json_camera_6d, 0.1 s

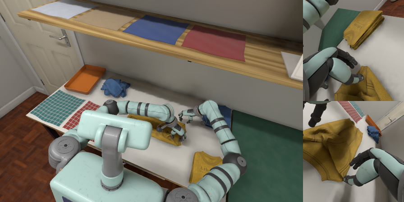R 206 124 958, -6 68 73, -89 -37 28, 29, tips 12 19 104, 18 60 106, 3 60 105. L 142 211 872, -6 67 74, -94 -30 19, 27, tips 13 -20 104, 18 -60 105, 4 -60 105. Base. Camera 1641, 5 -67 -74
{"right": {"position": [0.206, 0.124, 0.958], "rotation": [-0.461, 0.635, -0.619, -0.885, -0.374, 0.276], "gripper": 0.029, "thumb": [0.012, 0.019, 0.104], "index": [0.018, 0.060, 0.106], "middle": [0.003, 0.060, 0.105]}, "left": {"position": [0.142, 0.211, 0.872], "rotation": [-0.349, 0.680, -0.645, -0.935, -0.297, 0.192], "gripper": 0.027, "thumb": [0.013, -0.020, 0.104], "index": [0.018, -0.060, 0.105], "middle": [0.004, -0.060, 0.105]}, "base": [0.000, 0.000, 0.000]}

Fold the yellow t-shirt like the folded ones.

{"right": {"position": [0.205, 0.130, 0.965], "rotation": [-0.463, 0.636, -0.617, -0.885, -0.374, 0.279], "gripper": 0.028, "thumb": [0.012, 0.019, 0.105], "index": [0.018, 0.060, 0.106], "middle": [0.003, 0.060, 0.105]}, "left": {"position": [0.145, 0.219, 0.878], "rotation": [-0.347, 0.683, -0.643, -0.936, -0.293, 0.194], "gripper": 0.028, "thumb": [0.013, -0.019, 0.105], "index": [0.018, -0.060, 0.105], "middle": [0.004, -0.059, 0.104]}, "base": [0.000, 0.000, 0.000]}
